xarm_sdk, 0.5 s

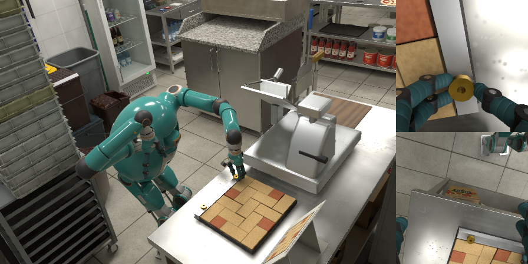R 271 -359 262, 0 0 -100, 0 100 0, 126, tips 0 -75 146, 12 74 147, -12 74 147. L 548 -109 50, 0 0 -100, -84 55 0, 21, tips 0 21 145, 12 -19 146, -12 -17 146. Base. Camera 1007 -1303 1190, -39 73 -56, 91 40 -12
right.set_servo_cartesian([271.0, -358.6, 261.6, 179.9, 0.0, 179.9])
right.set_gripper_position(850)
right.move_thumb(0.0, -74.9, 145.6)
right.move_index(11.5, 73.7, 146.7)
right.move_middle(-11.5, 73.7, 146.7)
left.set_servo_cartesian([548.3, -108.9, 49.9, 179.8, 0.0, -123.2])
left.set_gripper_position(144)
left.move_thumb(0.0, 20.6, 145.4)
left.move_index(11.5, -19.0, 146.1)
left.move_middle(-11.5, -16.9, 145.8)
base.move(0.0, 0.0, 0.0)

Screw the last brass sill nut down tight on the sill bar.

right.move_index(11.5, 73.6, 146.8)
left.set_servo_cartesian([547.9, -109.3, 50.1, 179.9, -0.1, -114.2])
left.set_gripper_position(189)
left.move_thumb(0.0, 24.4, 145.6)
left.move_index(11.5, -22.9, 146.5)
left.move_middle(-11.5, -20.6, 146.1)
base.move(0.0, -0.1, 0.0)
